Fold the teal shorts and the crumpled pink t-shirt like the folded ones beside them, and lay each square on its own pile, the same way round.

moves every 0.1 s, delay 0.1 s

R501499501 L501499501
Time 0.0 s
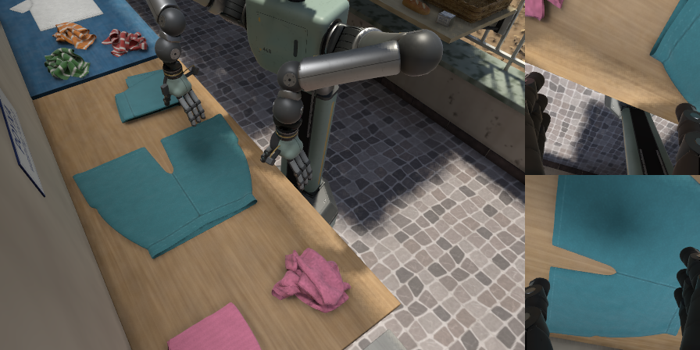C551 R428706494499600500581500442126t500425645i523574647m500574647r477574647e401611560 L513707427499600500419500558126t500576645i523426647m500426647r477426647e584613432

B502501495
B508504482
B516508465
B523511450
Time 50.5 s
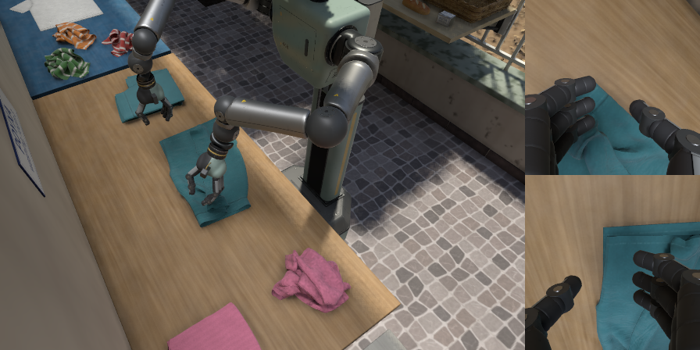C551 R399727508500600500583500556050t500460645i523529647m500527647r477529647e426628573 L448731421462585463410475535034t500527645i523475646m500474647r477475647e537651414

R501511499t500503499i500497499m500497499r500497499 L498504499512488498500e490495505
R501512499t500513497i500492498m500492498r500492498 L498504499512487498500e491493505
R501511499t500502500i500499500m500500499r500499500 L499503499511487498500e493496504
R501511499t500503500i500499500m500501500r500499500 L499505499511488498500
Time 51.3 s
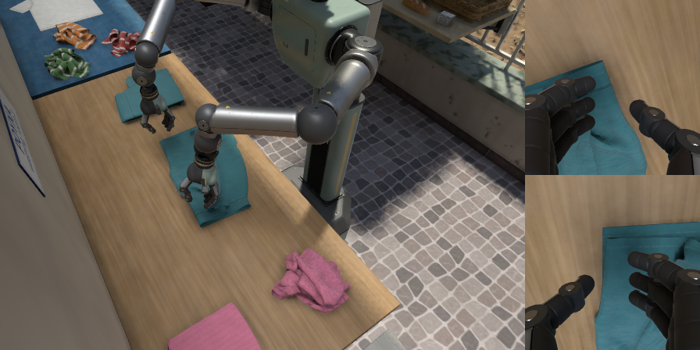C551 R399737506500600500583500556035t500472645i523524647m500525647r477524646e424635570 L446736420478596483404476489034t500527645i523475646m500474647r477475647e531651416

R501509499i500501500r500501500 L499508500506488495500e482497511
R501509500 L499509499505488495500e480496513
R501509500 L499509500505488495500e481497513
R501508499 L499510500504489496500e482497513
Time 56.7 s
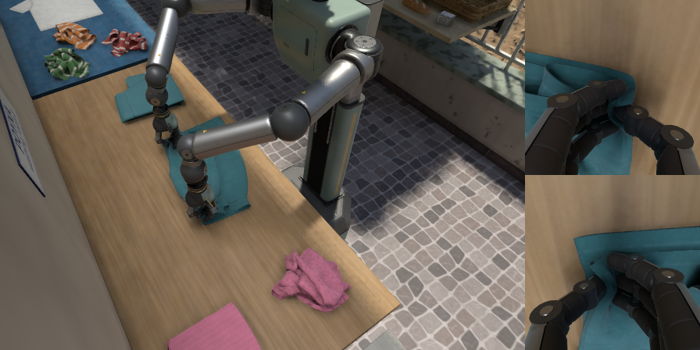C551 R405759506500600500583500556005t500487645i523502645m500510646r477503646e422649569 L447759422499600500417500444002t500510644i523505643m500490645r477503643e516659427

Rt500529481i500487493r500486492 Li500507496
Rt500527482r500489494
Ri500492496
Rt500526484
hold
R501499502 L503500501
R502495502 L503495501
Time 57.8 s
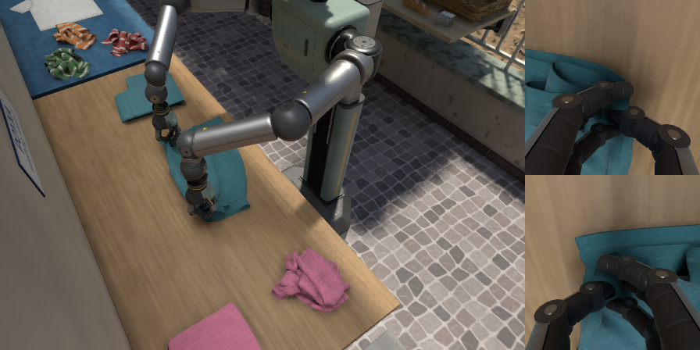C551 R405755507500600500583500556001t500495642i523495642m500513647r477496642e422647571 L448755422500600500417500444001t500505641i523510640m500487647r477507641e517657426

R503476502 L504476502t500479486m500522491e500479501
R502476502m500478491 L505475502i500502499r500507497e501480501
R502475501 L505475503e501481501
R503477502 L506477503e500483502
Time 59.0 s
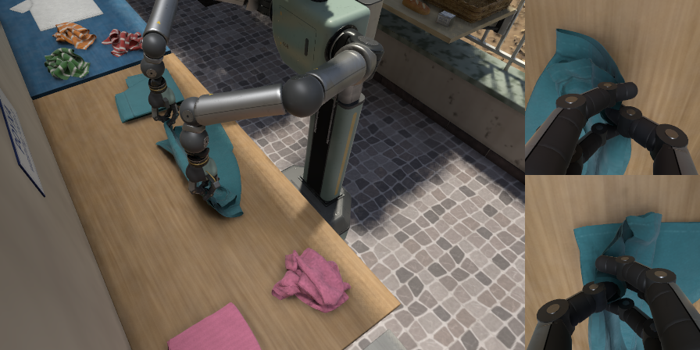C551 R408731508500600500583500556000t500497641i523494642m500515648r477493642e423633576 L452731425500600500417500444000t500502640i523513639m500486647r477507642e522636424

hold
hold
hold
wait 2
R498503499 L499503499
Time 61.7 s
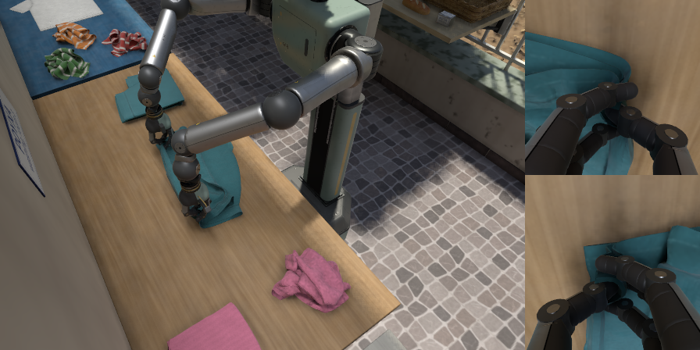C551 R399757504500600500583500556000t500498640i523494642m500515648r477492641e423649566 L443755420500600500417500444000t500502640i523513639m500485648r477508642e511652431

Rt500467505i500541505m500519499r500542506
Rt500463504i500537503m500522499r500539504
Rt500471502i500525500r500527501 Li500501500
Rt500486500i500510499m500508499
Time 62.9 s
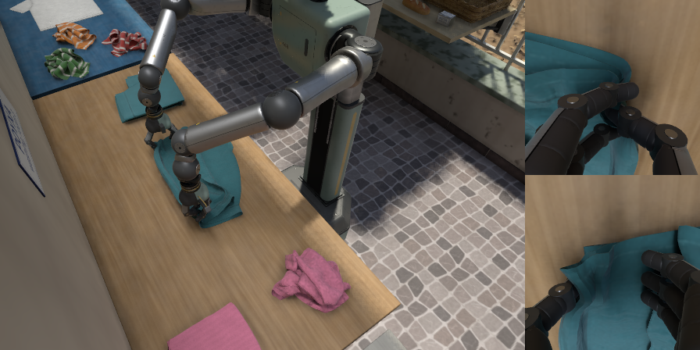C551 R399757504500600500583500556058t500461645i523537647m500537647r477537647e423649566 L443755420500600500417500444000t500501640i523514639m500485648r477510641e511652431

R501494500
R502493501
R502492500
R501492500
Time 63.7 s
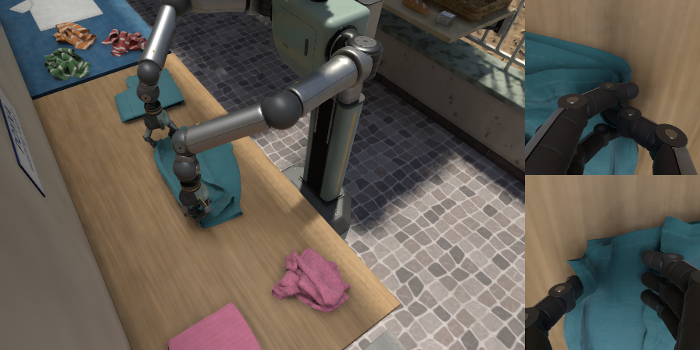C551 R399752504500600500583500556058t500461645i523537647m500537647r477537647e423646567 L443755420500600500417500444000t500501640i523514639m500485648r477510641e511652431

hold
R501498500
hold
hold
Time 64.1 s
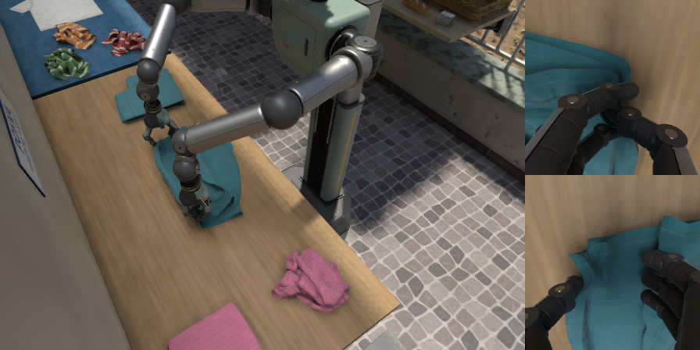C551 R399751504500600500583500556058t500461645i523537647m500537647r477537647e423645567 L443755420500600500417500444000t500501640i523514639m500485648r477510641e511652431

hold
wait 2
R501498500
hold
hold
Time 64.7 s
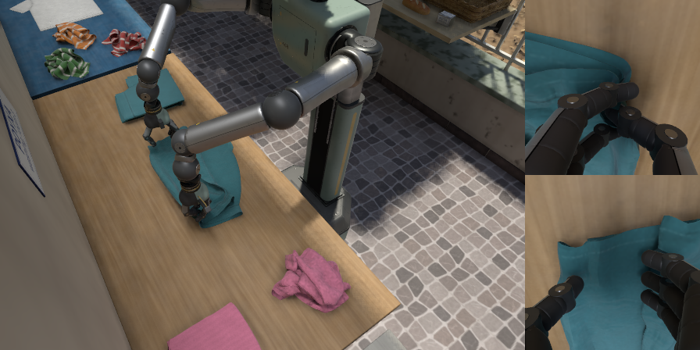C551 R399751504500600500583500556058t500461645i523537647m500537647r477537647e423645567 L443755420500600500417500444000t500501640i523514639m500485648r477510641e511652431

hold
R499500499499500502500
R497500497498500503500
R496500496497500505500
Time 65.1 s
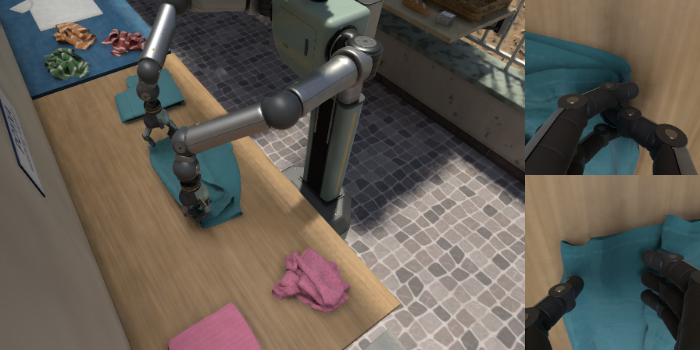C551 R399751503498600499583502556058t500461645i523537647m500537647r477537647e423645567 L443755420500600500417500444000t500501640i523514639m500485648r477510641e511652431

R495501496496500506500
R495502496495500507500
R497503497495500507500
R499505498496500507500
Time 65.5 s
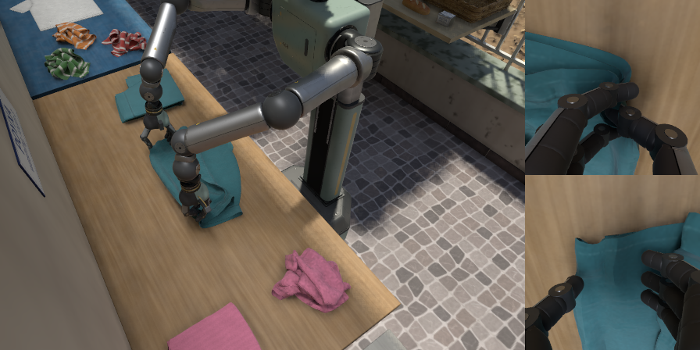C551 R396752501490599493582513555058t500461645i523537647m500537647r477537647e423646570 L443755420500600500417500444000t500501640i523514639m500485648r477510641e511652431

R500506500496500506500
R500508500
R501510501
R503506501
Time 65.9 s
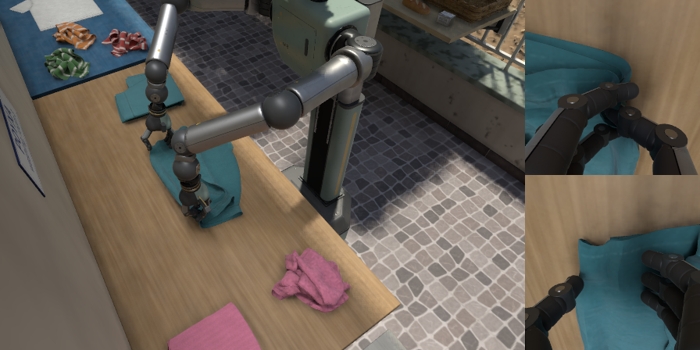C551 R396755500483598488581520555058t500461645i523537647m500537647r477537647e422647573 L443755420500600500417500444000t500501640i523514639m500485648r477510641e511652431

R504501502
R506499504
R507499505
R508499505r500501500
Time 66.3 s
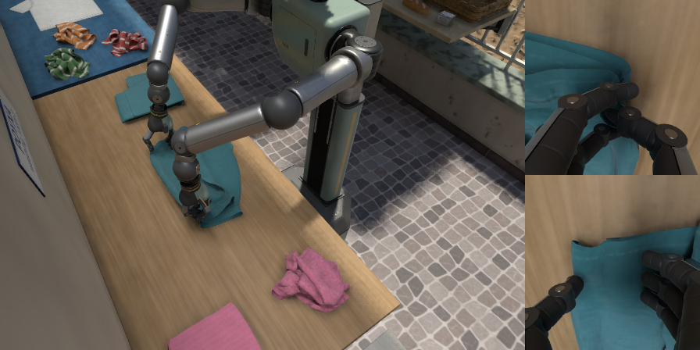C551 R397756501483598488581520555058t500461645i523536647m500537647r477536647e421648573 L443755420500600500417500444000t500501640i523514639m500485648r477510641e511652431

R508500505
R509500505i500501500m500501500
R509499505
R508499505
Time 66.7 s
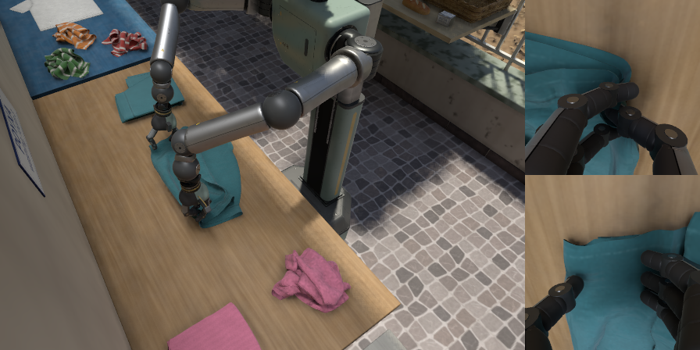C551 R400756503483598488581520555058t500461645i523536647m500536647r477536646e421648575 L443755420500600500417500444000t500501640i523514639m500485648r477510641e511652431

R507500505
R506500504
R505499503
R504499502r500502500
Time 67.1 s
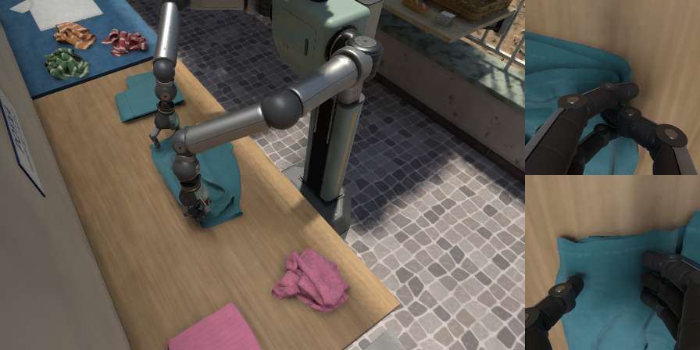C551 R403756505483598488581520555058t500461645i523536647m500537646r477536646e421647577 L443755420500600500417500444000t500501640i523514639m500485648r477510641e511652431

Ri500502500
R501500501
Rm500501500
hold
R501498501t500503500i500498500m500498500r500498500e501497496
R502493501501500499500t500506500i500494500m500494500r500494500
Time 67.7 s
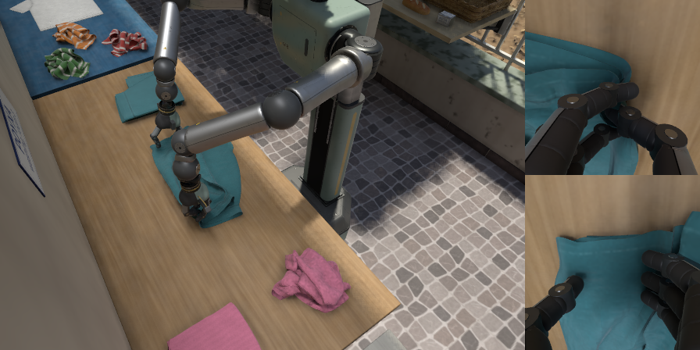C551 R403756505483598488581520555058t500461645i523537646m500537646r477537646e421647578 L443755420500600500417500444000t500501640i523514639m500485648r477510641e511652431

R502488502501500498500t500510500i500490500m500490500r500491500
R502485502502500497500t500503500i500499500m500499500r500499500
R504486504503500496500t500513497i500494499m500494499r500494499
R506490505503500496500t500502500i500498500m500498500r500498500
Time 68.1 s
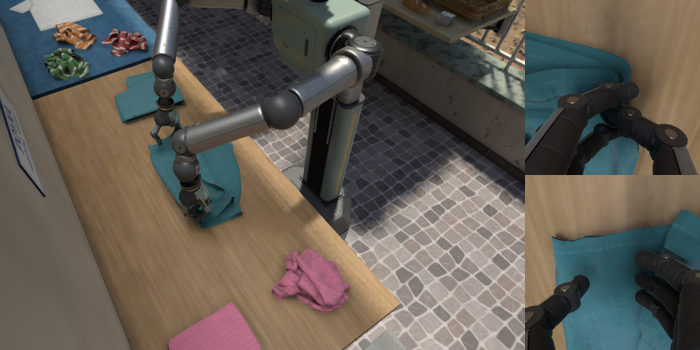C551 R404752506487599491582516555046t500468645i523531647m500531647r477531646e421643577 L443755420500600500417500444000t500501640i523514639m500485648r477510641e511652431

R507495506502500496500t500503500i500495500m500495500r500496500
R509497509502500496500t500506499i500497500m500497500r500497500
R511498511503500496500t500518495i500491498m500491498r500491498
R513498513503500496500t500500501i500499500m500499500r500499500
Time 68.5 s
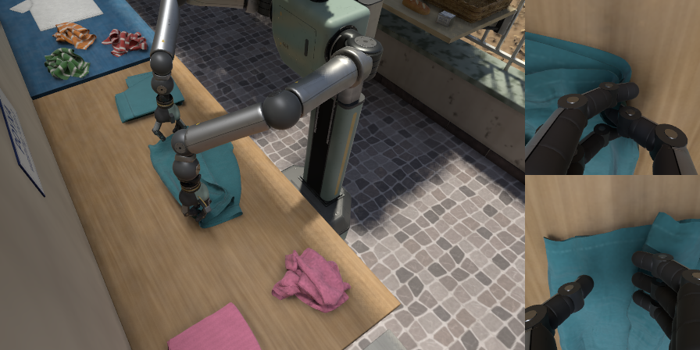C551 R407750509493600495583509555034t500474644i523527646m500526646r477527646e421642579 L443755420500600500417500444000t500501640i523514639m500485648r477510641e511652431

R514498514502500497500
R515499515502500497500r500503501
R514499514502500497500t500495501
R512499511502500497500
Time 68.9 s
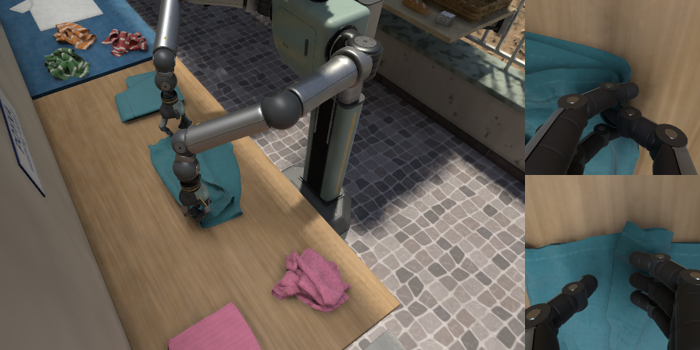C551 R412750515497600498583503556033t500475645i523526646m500525646r477526646e421642582 L443755420500600500417500444000t500501640i523514639m500485648r477510641e511652431

R510499508
R506499505
hold
hold
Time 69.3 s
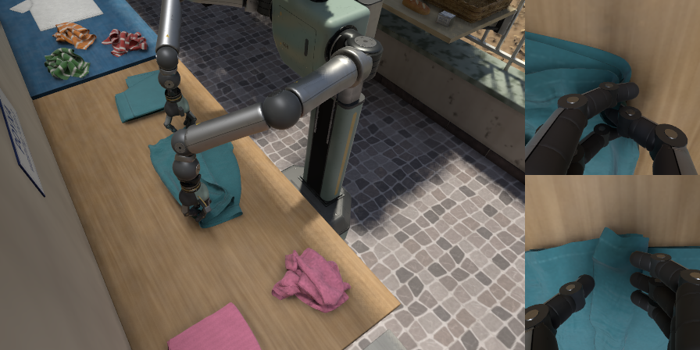C551 R416750518500600500583500556035t500472645i523526646m500526646r477526646e421642584 L443755420500600500417500444000t500501640i523514639m500485648r477510641e511652431

R500502499
R500505499
R500507500
R500509500
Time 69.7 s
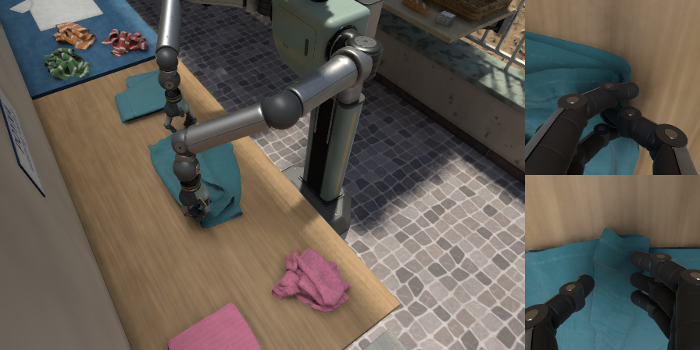C551 R415751518500600500583500556036t500472645i523526646m500526646r477526646e420643584 L443755420500600500417500444000t500501640i523514639m500485648r477510641e511652431

R499510499
R499510499
R500508499
R500506500
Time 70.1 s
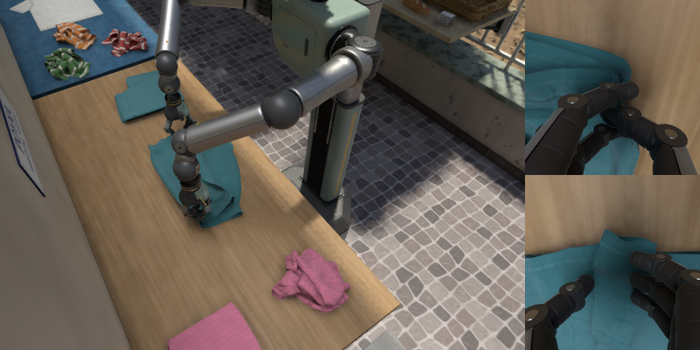C551 R415756518500600500583500556036t500472645i523526646m500526646r477526646e420646582 L443755420500600500417500444000t500501640i523514639m500485648r477510641e511652431

R500503500
hold
hold
Rt500509500i500490501m500491501r500490501
Rt500524495i500491501m500483495r500491501
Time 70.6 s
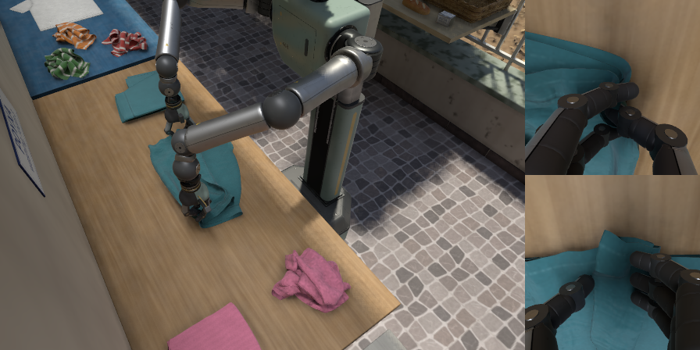C551 R414757517500600500583500556035t500472645i523526646m500525646r477526646e420647582 L443755420500600500417500444000t500501640i523514639m500485648r477510641e511652431

Rt500524494i500490501m500482494r500490501
Rt500524493i500492500m500483493r500491500
Rt500516494m500485494r500493499
hold
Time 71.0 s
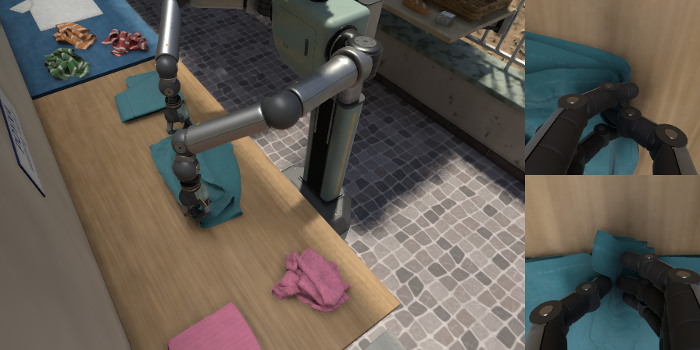C551 R414757517500600500583500556001t500492642i523515647m500511643r477516648e420647582 L443755420500600500417500444000t500501640i523514639m500485648r477510640e511652431

Rm500485494
hold
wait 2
R502494501e501495497
R503489502
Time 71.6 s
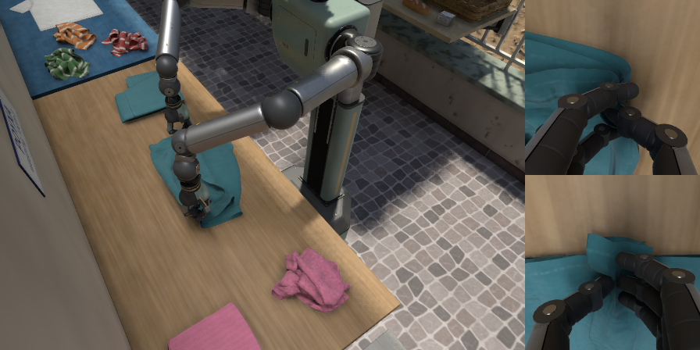C551 R415757518500600500583500556001t500493642i523512647m500511643r477512647e420647582 L443755420500600500417500444000t500501640i523514639m500485648r477510640e511652431

R504485502m500485493
R506484503
R508484504500500501500
R512486506499500502500
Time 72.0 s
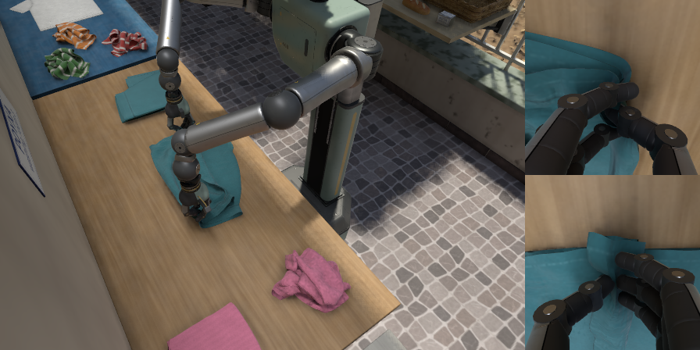C551 R416751518500600500583500556001t500493642i523512647m500511643r477512647e421643584 L443755420500600500417500444000t500501640i523514639m500485648r477510640e511652431

R515486508497500504500
R519488510496500506500
R522490511496500506500
R523493512496500506500
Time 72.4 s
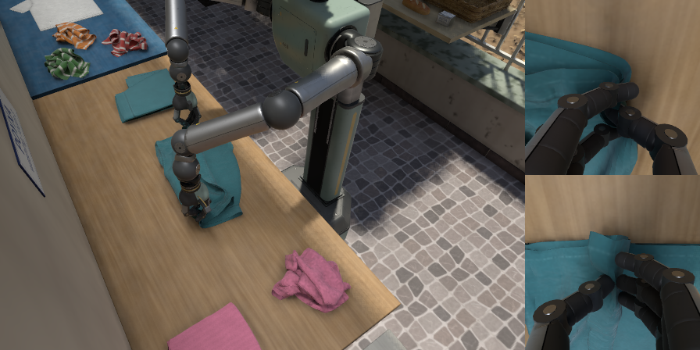C551 R423746522493600495583509556001t500493642i523512647m500511643r477511647e421640590 L443755420500600500417500444000t500501640i523514639m500485648r477510640e511652431

R522497512496500506500 Lm500524490
R521500511496500506500e500500508
R520502511496500506500e500501504
R519503510497500505500e500501500
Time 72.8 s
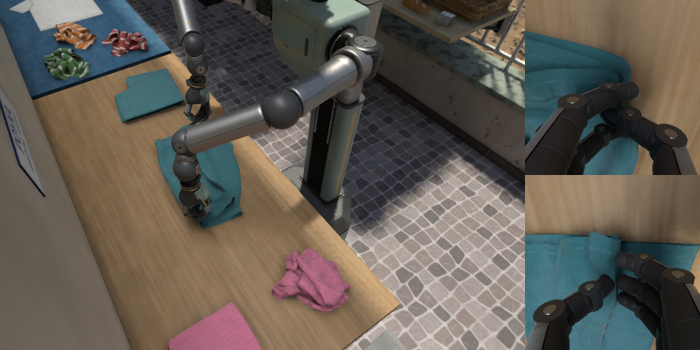C551 R431745527484598488581520555000t500493642i523512647m500511643r477511647e421639596 L443755420500600500417500444000t500501640i523514639m500485648r477510640e511652431

R518504509497500505500e499505499
R516505508497500505500e499506497
R513505507498500504500
R511505506499500502500
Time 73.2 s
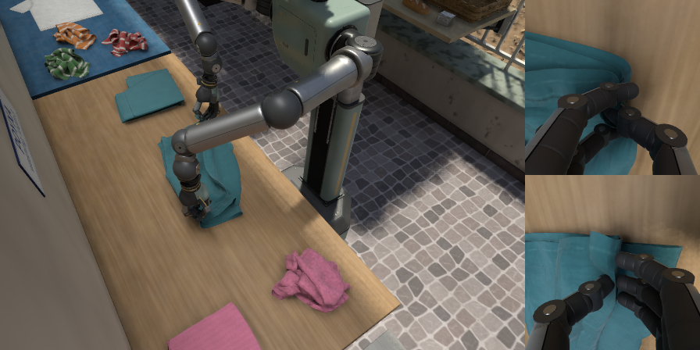C551 R438747530476596484580528554000t500493642i523512647m500511643r477511647e421640596 L443755420500600500417500444000t500501640i523514639m500485648r477510640e511652431

R507503504499500501500
hold
hold
hold
hold
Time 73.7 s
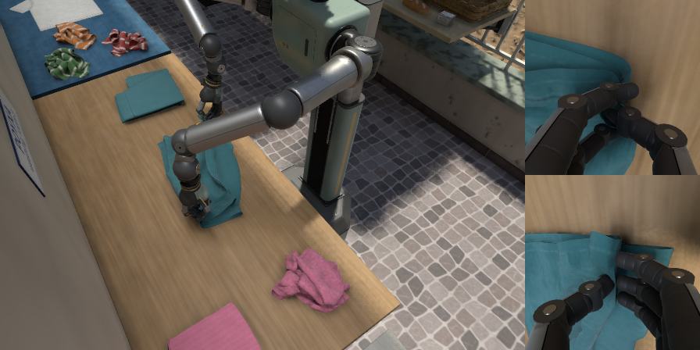C551 R440748532475595483579530553000t500493642i523512647m500511643r477511647e420642595 L443755420500600500417500444000t500501640i523514639m500485648r477510640e511652431

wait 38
R501501500501500499500
R499504499502500497500
R498506498504500495500
R497507498504500494500
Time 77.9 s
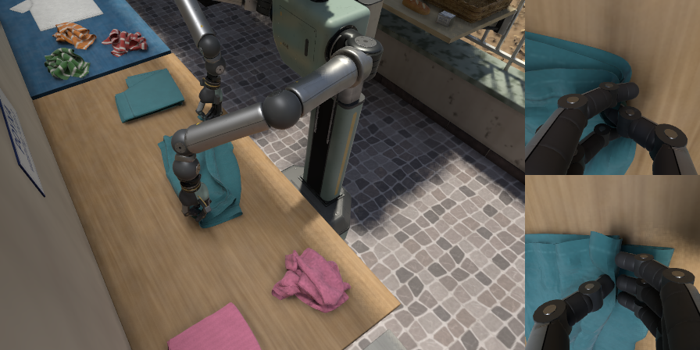C551 R440749531477596484580528554000t500493642i523512647m500511643r477511647e420642595 L443755420500600500417500444000t500501640i523514639m500485648r477510640e511652431

R498507498503500494500
R499505499503500495500
R500502500
hold
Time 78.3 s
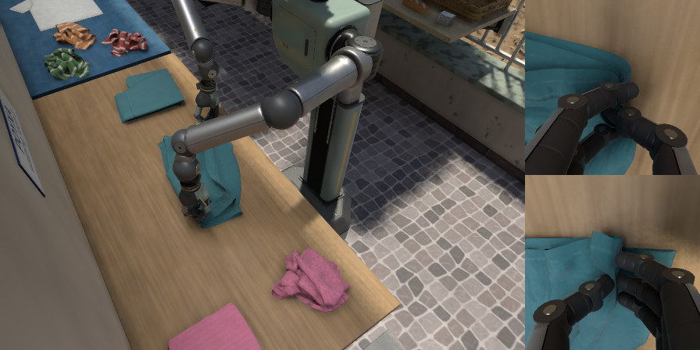C551 R439752531486598490582518555000t500493642i523512647m500511643r477511647e420644594 L443755420500600500417500444000t500501640i523514639m500485648r477510640e511652431

R501499500
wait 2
Rt500489503i500503500m500504504r500504500
Rt500483503i500507499m500509504r500507500
Rt500478502i500510499m500515504r500510500
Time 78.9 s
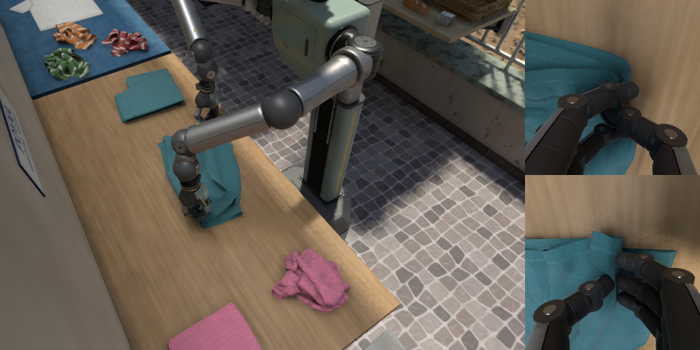C551 R438753530486598490582517555001t500492643i523512647m500511644r477512646e420644594 L443755420500600500417500444000t500501640i523514639m500485648r477510640e511652431

Ri500511500m500513501r500511500
Rt500488500i500512500m500511500r500512500
Rt500493500i500510500m500508499r500510500
hold
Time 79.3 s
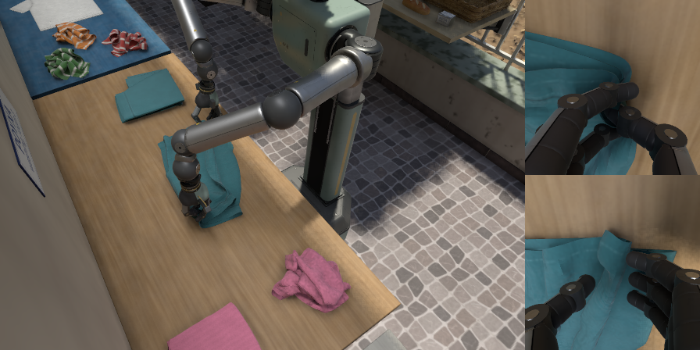C551 R438753531486598490582517555036t500472645i523524646m500526647r477524647e420644594 L443755420500600500417500444000t500501640i523514639m500485648r477510640e511652431

hold
Rm500501500
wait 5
R501497500
R501490500501500499500
